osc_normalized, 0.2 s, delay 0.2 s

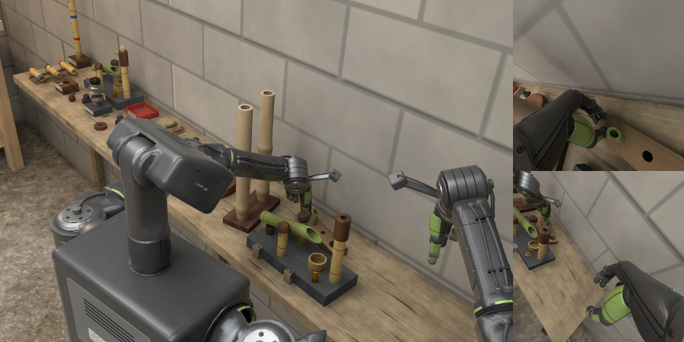R 460 -298 311, -4 0 -100, 97 23 -4, 46, tips 15 16 124, 24 77 125, 6 77 125, -10 40 66, -22 39 60. L 713 145 42, 7 -12 -99, -83 -56 1, 11, tips 15 -32 124, 24 -58 125, 7 -58 125, -10 -40 60, -21 -39 55. Base. Camera -389 -515 971, 67 52 -53, 63 -78 4

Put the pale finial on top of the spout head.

[-0.002, 0.000, 0.001, 0.000, 0.000, 0.000, 0.05, 0.000, 0.000, 0.000, 0.000, 0.000, 0.000, 0.000, 0.000, 0.000, 0.000, 0.000, 0.000, 0.000, 0.000, 0.000, -0.016, -0.016, 0.213, 0.004, 0.002, -0.027, 1.00, 0.000, 0.000, 0.000, 0.000, 0.000, 0.000, 0.000, 0.000, 0.000, 0.000, 0.000, 0.000, -0.003, -0.007, -0.007, 0.000, 0.000, 0.000]
